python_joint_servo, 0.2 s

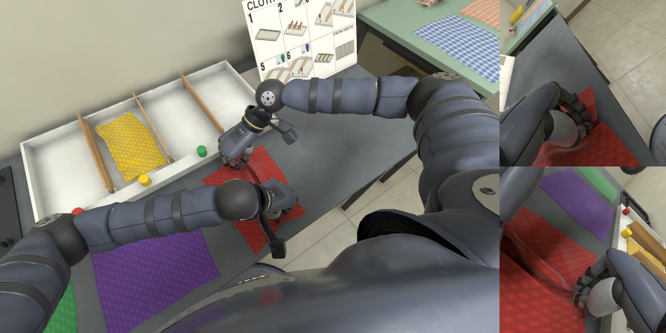R joints 61 48 -84 102 100 -55 -60, 431 -117 9, 0 2 -100, -19 98 2, 0, tips 15 33 123, 20 48 125, 4 45 124, -13 47 122, -27 49 109. L joints 49 7 -92 113 34 -67 27, 263 -161 9, 0 2 -100, -19 98 2, 5, tips 15 -39 123, 21 -57 124, 4 -61 124, -13 -58 122, -28 -59 109. Torso joints 670. Base. Head -22 60. Camera 112 -25 579, 46 -19 -87, -38 -93 0
right.servo_j([1.063, 0.839, -1.472, 1.774, 1.751, -0.952, -1.039])
right.gripper.move(0.000)
right.move_thumb(0.015, 0.033, 0.123)
right.move_index(0.020, 0.048, 0.125)
right.move_middle(0.004, 0.045, 0.124)
right.move_ring(-0.013, 0.047, 0.122)
right.move_little(-0.027, 0.049, 0.109)
left.servo_j([0.849, 0.113, -1.602, 1.977, 0.590, -1.175, 0.467])
left.gripper.move(0.005)
left.move_thumb(0.015, -0.039, 0.123)
left.move_index(0.021, -0.057, 0.124)
left.move_middle(0.004, -0.061, 0.124)
left.move_ring(-0.013, -0.058, 0.122)
left.move_little(-0.028, -0.059, 0.109)
torso.move(0.670)
base.move(0.000, 0.000, 0.000)
head.move(-0.384, 1.047)

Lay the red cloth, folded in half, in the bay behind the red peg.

right.servo_j([1.062, 0.838, -1.472, 1.772, 1.752, -0.952, -1.041])
right.move_thumb(0.016, 0.043, 0.120)
right.move_index(0.020, 0.043, 0.123)
right.move_middle(0.004, 0.043, 0.124)
left.servo_j([0.849, 0.113, -1.602, 1.975, 0.590, -1.175, 0.466])
left.gripper.move(0.021)
left.move_thumb(0.015, -0.030, 0.124)
left.move_index(0.021, -0.065, 0.125)
left.move_middle(0.004, -0.065, 0.126)
left.move_ring(-0.013, -0.065, 0.122)
left.move_little(-0.028, -0.067, 0.109)
head.move(-0.382, 1.046)
